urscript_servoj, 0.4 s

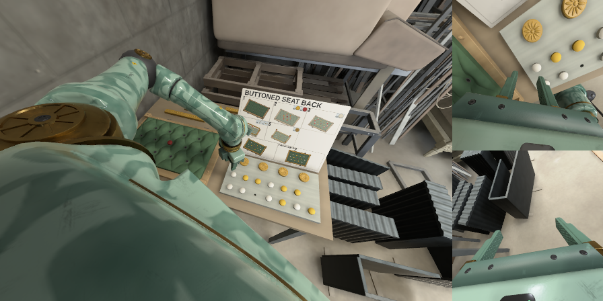R joints -30 18 4 45 19 32 21, 77 -500 655, 64 -37 -68, -65 -74 -20, 110. L joints 81 56 -114 120 87 -77 75, 334 256 942, -1 1 -100, -30 -95 0, 40. Torso joints 454. Base. Head 43 54. Camera 86 50 1481, 43 40 -81, 68 -73 0
servoj([-0.5225, 0.3162, 0.0750, 0.7921, 0.3380, 0.5587, 0.3751]) # right
rq_move(0) # right
servoj([1.4063, 0.9843, -1.9862, 2.0951, 1.5247, -1.3501, 1.3022]) # left
rq_move(162) # left
set_torso([0.454])
set_base([0.000, 0.000, 0.0000])
set_head([0.7467, 0.9493])

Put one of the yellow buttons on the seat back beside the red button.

servoj([-0.5209, 0.3154, 0.0737, 0.7874, 0.3364, 0.5635, 0.3740]) # right
servoj([1.3724, 0.7357, -1.9707, 1.9689, 1.5299, -1.3471, 1.4263]) # left
set_base([0.000, 0.000, 0.0001])
